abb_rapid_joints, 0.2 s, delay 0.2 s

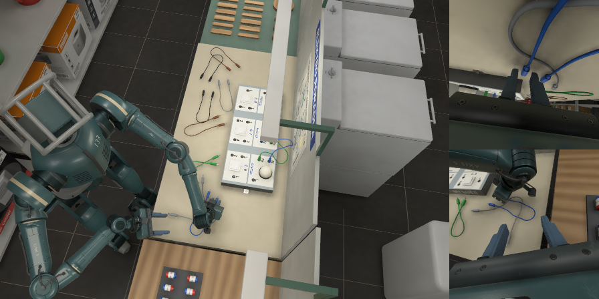R joints 73 42 -92 126 -150 50 57, 448 -12 164, 57 55 -61, 70 -72 0, 60. L joints 79 3 -122 43 -100 96 -34, 544 223 23, -13 68 -72, -98 -20 -1, 23. Torso joints 409. Base. Camera 829 -239 1572, -23 41 -88, 85 53 3
T_ROB_R: MoveAbsJ [73.0,42.4,-91.6,126.3,-149.9,50.5,57.2], vmax, fine, tool0;
T_ROB_R: g_MoveTo 60.0;
T_ROB_L: MoveAbsJ [79.3,3.3,-121.7,43.2,-99.9,96.0,-33.6], vmax, fine, tool0;
T_ROB_L: g_MoveTo 22.6;
Set_torso [409.1];
Set_base [0.0,0.0,0.0];

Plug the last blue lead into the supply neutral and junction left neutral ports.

T_ROB_R: MoveAbsJ [73.0,42.3,-91.6,126.2,-149.9,50.5,57.2], vmax, fine, tool0;
T_ROB_L: MoveAbsJ [77.9,2.5,-121.9,41.1,-100.2,95.0,-34.2], vmax, fine, tool0;
Set_base [0.0,0.2,0.0];
